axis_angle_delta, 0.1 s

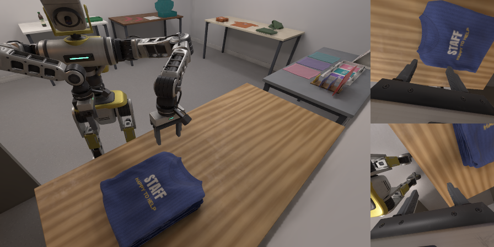R 328 25 1053, 0 0 -100, 100 4 0, 73. L 521 302 1072, 0 -1 -100, 29 -96 1, 72. Base. Camera 979 221 1540, -72 23 -65, 28 96 2

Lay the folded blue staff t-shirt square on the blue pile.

done
